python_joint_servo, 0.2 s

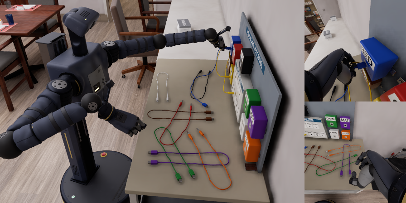R joints 74 86 -54 131 -90 62 -118, 439 -249 225, 3 50 -87, 100 -7 0, 14, tips 18 26 107, 18 67 108, 6 43 75, -10 40 67, -21 39 59. L joints 81 55 -64 50 27 -79 105, 645 694 178, 46 21 -86, 25 -96 -10, 0, tips 11 -46 103, 20 -49 105, 6 -45 63, -10 -43 56, -22 -42 51. Torso joints 594. Base. Camera 841 -1011 941, -32 76 -57, 93 37 -4
right.servo_j([1.295, 1.506, -0.936, 2.287, -1.579, 1.079, -2.054])
right.gripper.move(0.014)
right.move_thumb(0.018, 0.026, 0.107)
right.move_index(0.018, 0.067, 0.108)
right.move_middle(0.006, 0.043, 0.075)
right.move_ring(-0.010, 0.040, 0.067)
right.move_little(-0.021, 0.039, 0.059)
left.servo_j([1.419, 0.968, -1.114, 0.873, 0.477, -1.375, 1.839])
left.gripper.move(0.000)
left.move_thumb(0.011, -0.046, 0.103)
left.move_index(0.020, -0.049, 0.105)
left.move_middle(0.006, -0.045, 0.063)
left.move_ring(-0.010, -0.043, 0.056)
left.move_little(-0.022, -0.042, 0.051)
torso.move(0.594)
base.move(0.000, 0.000, 0.000)

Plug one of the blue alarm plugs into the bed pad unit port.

right.servo_j([1.294, 1.507, -0.936, 2.287, -1.578, 1.078, -2.056])
right.gripper.move(0.015)
right.move_index(0.018, 0.068, 0.108)
left.servo_j([1.443, 0.984, -1.163, 0.890, 0.511, -1.371, 1.846])
left.move_thumb(0.020, -0.055, 0.095)
left.move_index(0.022, -0.038, 0.095)
left.move_middle(0.006, -0.045, 0.066)
left.move_ring(-0.010, -0.042, 0.059)
left.move_little(-0.021, -0.041, 0.053)
base.move(0.000, 0.000, -0.001)
